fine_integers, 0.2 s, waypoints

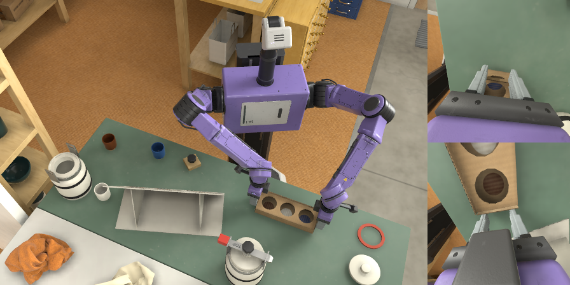R 416 -60 48, 0 0 -100, 90 -44 0, 47. L 535 182 48, 0 1 -100, 90 -44 0, 47. Base. Camera 1181 -272 1485, -59 3 -81, 6 100 0
41629,-6048,4767,26660,16571,-13,4696,53532,18164,4829,-26629,-16548,-69,4677,0,0,0

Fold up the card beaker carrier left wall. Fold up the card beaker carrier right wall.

41566,-7046,7767,26748,16482,-12,4695,53596,19162,8829,-26609,-16669,-72,4677,0,-1,-1
